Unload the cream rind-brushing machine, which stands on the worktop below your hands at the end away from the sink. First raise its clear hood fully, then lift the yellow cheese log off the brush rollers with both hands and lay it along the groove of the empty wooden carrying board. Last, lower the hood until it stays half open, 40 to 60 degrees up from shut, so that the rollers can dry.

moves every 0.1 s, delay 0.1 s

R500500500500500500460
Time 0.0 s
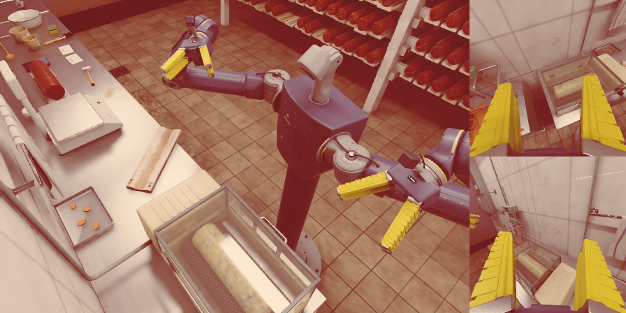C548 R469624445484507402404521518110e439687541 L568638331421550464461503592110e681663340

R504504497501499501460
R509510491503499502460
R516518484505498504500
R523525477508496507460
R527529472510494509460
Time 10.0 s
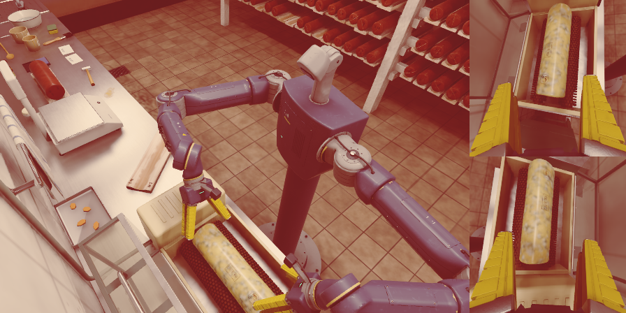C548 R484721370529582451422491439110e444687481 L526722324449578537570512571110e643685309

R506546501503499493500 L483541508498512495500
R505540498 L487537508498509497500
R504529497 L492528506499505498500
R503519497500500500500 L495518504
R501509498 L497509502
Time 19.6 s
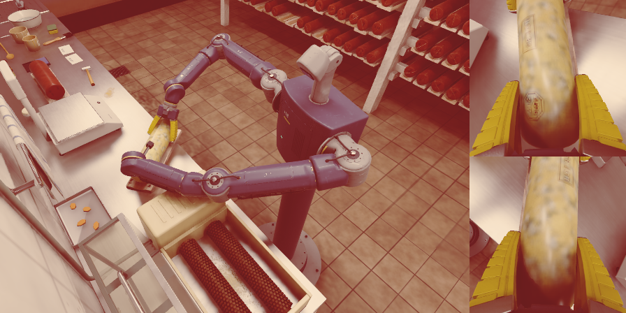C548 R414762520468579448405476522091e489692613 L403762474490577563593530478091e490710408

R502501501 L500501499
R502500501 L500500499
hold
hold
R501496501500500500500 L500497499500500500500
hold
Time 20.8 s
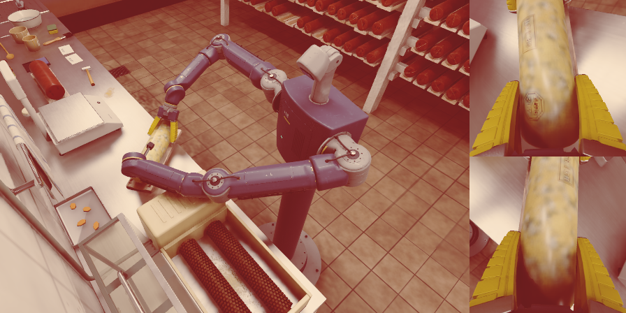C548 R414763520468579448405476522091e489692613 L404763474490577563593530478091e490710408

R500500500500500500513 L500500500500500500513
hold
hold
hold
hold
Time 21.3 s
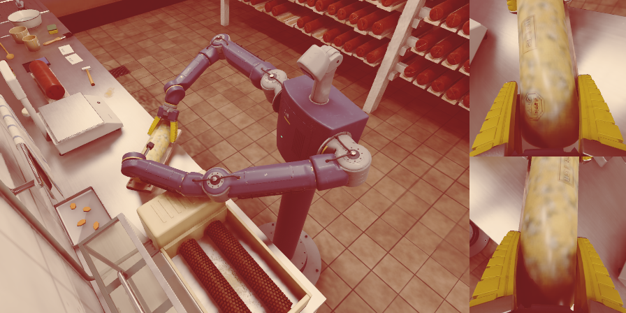C548 R414763520468579448405476522106e489692613 L404763475490577563593530478110e490710408

R501501500
R502499501 L501499499
R505493503501500499500 L502492495499500501500
R507484505 L504483490
R509473508 L508471485
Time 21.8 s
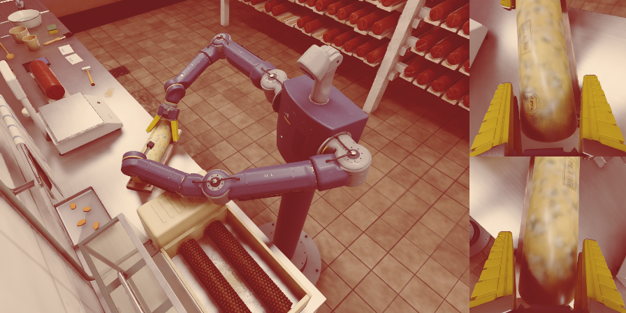C548 R416759522468580449405477522110e491691614 L405759472489577562593530478110e490709402

R511466509 L510462481
R513461510 L513457476500498500500
R514461511 L514456472499497500460
R514462512 L515456470497495500460
R515463513 L515457470496492500460
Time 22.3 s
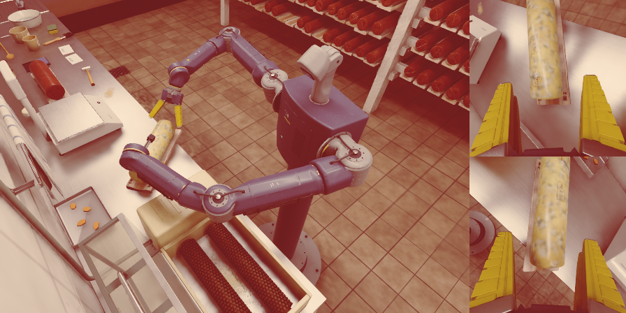C548 R424737528468580449405476522110e502685620 L412734457484580558594531484104e493698379

R517465513 L515458468495491501460
R516469513 L515459466495490501460e514473464
R512477510 L515461465494490501460
R508485507 L516462464493489501460
R504493504 L515462462493488501467
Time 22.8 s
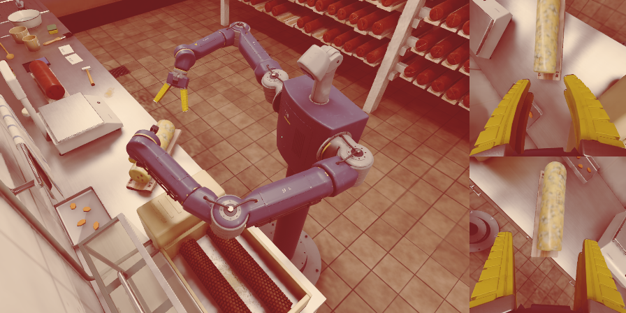C548 R431724534468580449405477522110e512681623 L420714440472584546594533498045e501681358

L515463462493488501500
L515465461493488502500
L516466460493487502500
L516467459492487501500
L516467458492487501500
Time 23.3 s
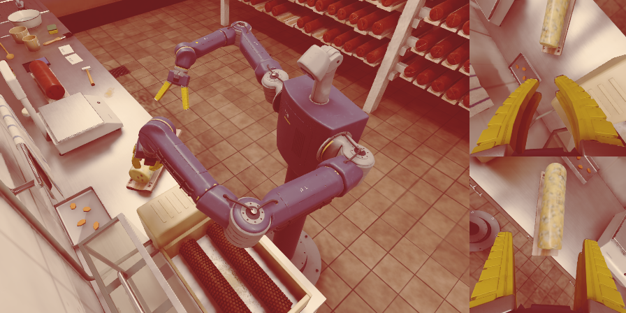C548 R431723534469580448405477522110e512681623 L430693416458588523591538518027e513663345

L516468457492487502500
L516469457492487502500e524472486
L515471456492487501500
L515472455492487501500
L516472454492487502500
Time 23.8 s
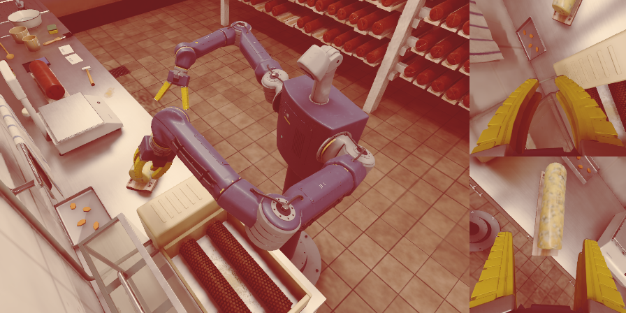C548 R431723534469580448405477522110e512681623 L438678394452588502583545532027e528647336

L515473454493487502500
L515475453493488501500
L515476452493488501500
L514478452493488501500
L513479451493489501500
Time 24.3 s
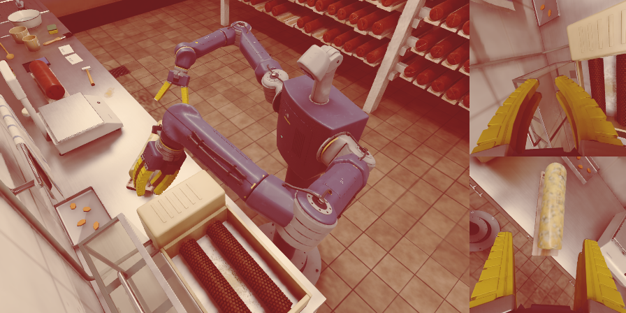C548 R431723534469580448405477522110e512681623 L447663365452585478572553545027e543635331

L513481450493490501500
L513483449494490502500
L512485448495491502500
L510488447496494501500
L508493447498497500500
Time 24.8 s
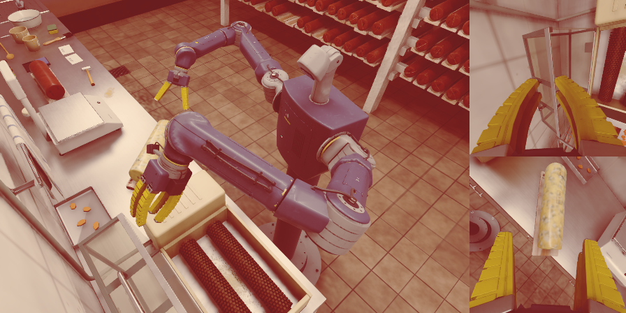C548 R431723534469580448405477522110e512681623 L453655339454581464563559550027e555631326

L505498446
L501506447e509516486
L496515451
L490523459
L486527470
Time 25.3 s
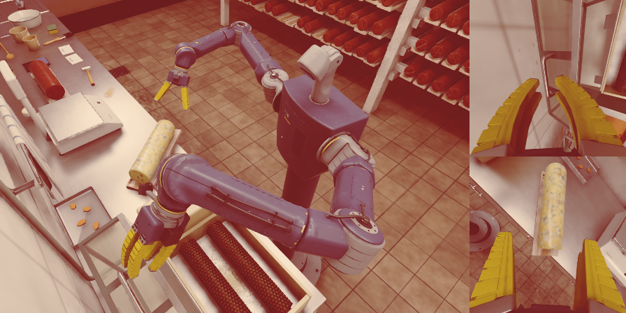C548 R431723534469580449405477522110e512681623 L451662310454581464563558551027e559640319

L487524481
L489520488
R501500500 L491516492
L493513495499500500472
L497508498
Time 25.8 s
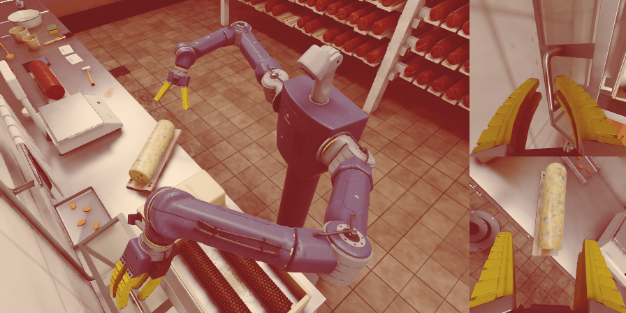C548 R431723534469580449405477522110e512681623 L446671305454581463563559550027e556646317

R500500500 L499503500
hold
hold
L500498499500500501500
hold
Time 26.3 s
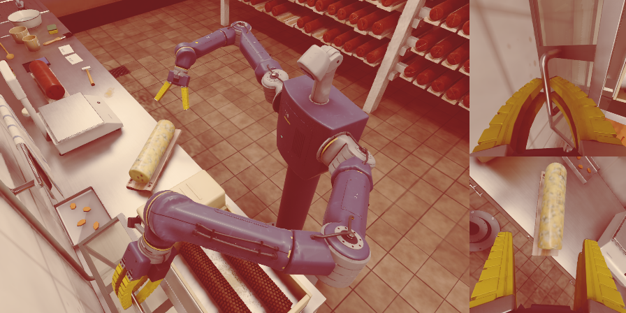C548 R431723534469580449405477522110e512681623 L446672305454581463563559550006e556647317

hold
hold
L507494505
L515491512
L525488520
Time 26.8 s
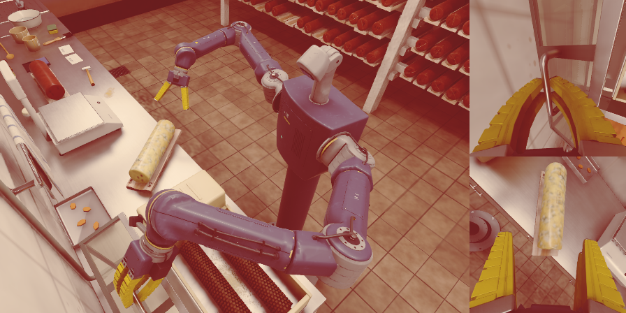C548 R431723534469580449405477522110e512681623 L450670308454580463563559550006e558646316

L533487526501500499500
L538488531
L541491533
L542494534501500499500
L542497533
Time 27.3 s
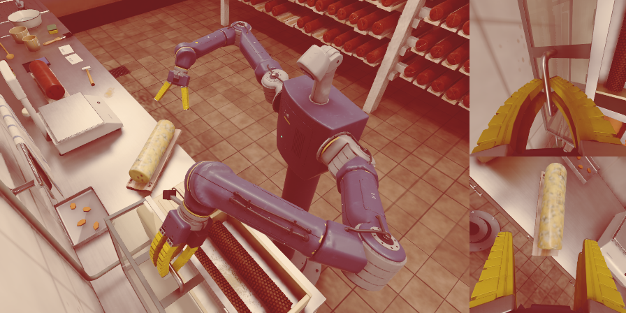C548 R431723534469580448405477522110e512681623 L469667323454581463563559551005e573641313

L542501533
L541503533502501499500
L541507533502501498500
L540509532
L536510529
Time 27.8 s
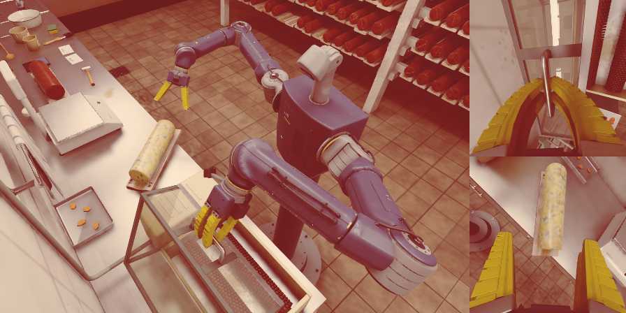C548 R431723534469580448405477522110e512681623 L491671341455582464563557552003e584641311

L531510525501501499500
L523507519
L516504513501501499534
L509500507
L505497504
